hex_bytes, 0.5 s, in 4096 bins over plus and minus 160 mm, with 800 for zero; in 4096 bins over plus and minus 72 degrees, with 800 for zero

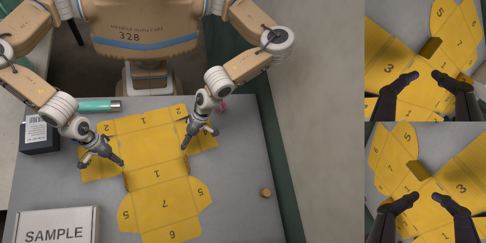R -154 848 154, 37 90 -24, -76 44 48, 22, tips 0 -19 146, 0 20 147. L 99 847 227, -21 90 -39, -43 -44 -79, 22, tips 0 20 146, 0 -19 147. Base. Camera 960, 9 93 35, 99 -10 0

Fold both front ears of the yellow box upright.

691D266B880184C896D3780080080080080080064031C6C6800800800D33800800800800800800800800800
